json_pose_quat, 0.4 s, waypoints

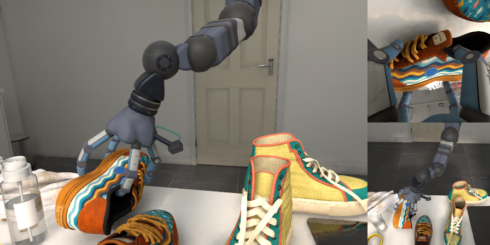R 484 25 853, 34 -27 -90, 92 -10 38, 124, tips 0 -76 146, 52 -1 145, -1 64 146, -63 3 147. Base. Camera 646 513 1073, -56 -80 -23, -81 58 -4
{"arm": {"position": [0.484, 0.025, 0.853], "rotation": [0.221, 0.739, 0.635, 0.042], "gripper": 0.124, "thumb": [0.000, -0.076, 0.146], "index": [0.052, -0.001, 0.145], "middle": [-0.001, 0.064, 0.146], "ring": [-0.063, 0.003, 0.147]}, "base": [0.000, 0.000, 0.000]}

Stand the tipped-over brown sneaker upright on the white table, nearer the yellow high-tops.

{"arm": {"position": [0.474, 0.027, 0.872], "rotation": [0.189, 0.781, 0.588, 0.092], "gripper": 0.109, "thumb": [0.000, -0.038, 0.146], "index": [0.012, 0.002, 0.135], "middle": [0.000, 0.015, 0.138], "ring": [-0.016, -0.003, 0.137]}}
